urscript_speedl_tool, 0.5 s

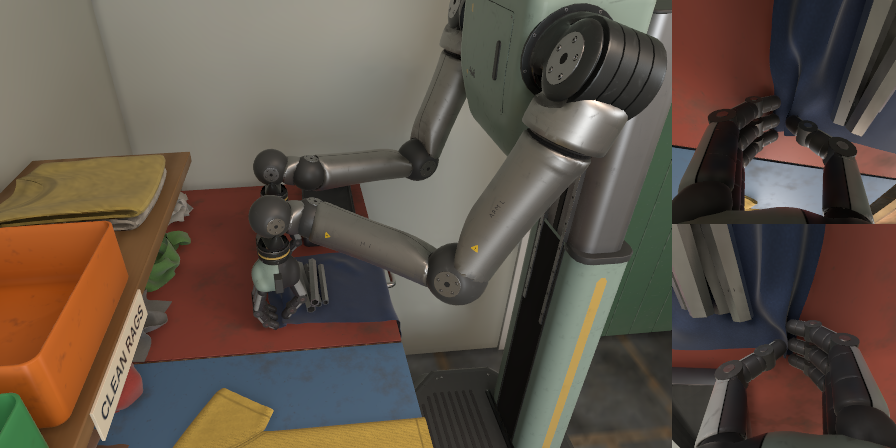R -150 696 942, -1 100 0, -98 -1 -21, 0, tips 0 -6 140, 23 12 144, 0 12 144, -23 11 144. L -130 695 744, -1 100 0, 98 1 22, 6, tips 0 11 142, 23 -13 145, 0 -13 145, -23 -13 145. Base. Camera 1511, -1 54 84, 100 3 0

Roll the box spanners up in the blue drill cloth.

speedl(in_tool([0.001, -0.001, 0.003, 0.00, 0.00, 0.00]), a=5) # right
rq_move(243) # right
set_thumb([0.000, -0.019, 0.011]) # right
set_index([0.000, 0.006, 0.004]) # right
set_middle([0.000, 0.005, 0.004]) # right
set_ring([0.000, 0.006, 0.004]) # right
speedl(in_tool([-0.001, 0.001, 0.004, 0.00, 0.00, 0.00]), a=5) # left
rq_move(253) # left
set_thumb([0.000, 0.013, 0.009]) # left
set_index([0.000, -0.004, 0.003]) # left
set_middle([0.000, -0.001, 0.002]) # left
set_ring([0.000, -0.004, 0.004]) # left
set_base([0.000, 0.000, 0.000])
